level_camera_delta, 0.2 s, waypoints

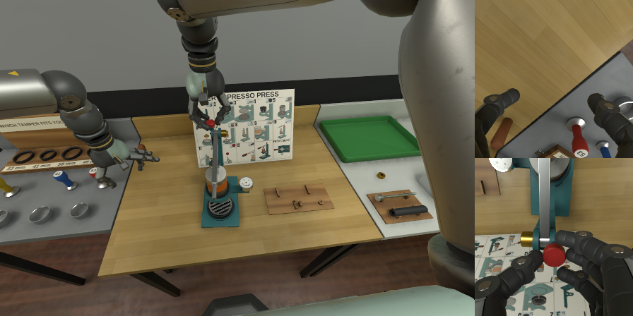R -76 324 435, 0 100 0, -99 0 -16, 23, tips 0 -20 145, 23 10 144, 0 21 148, -23 9 144. L -362 495 370, -1 100 3, -68 1 -73, 74, tips 0 47 145, 23 -102 129, 0 -45 146, -23 -101 131. Base. Camera 642, 0 74 67, 100 0 0

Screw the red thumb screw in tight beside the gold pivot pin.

R500500500500449500504t500498500i500504500m500504500r500504500 L500500500500500500501t500500500i500500499m500499500r500498498 B500500500
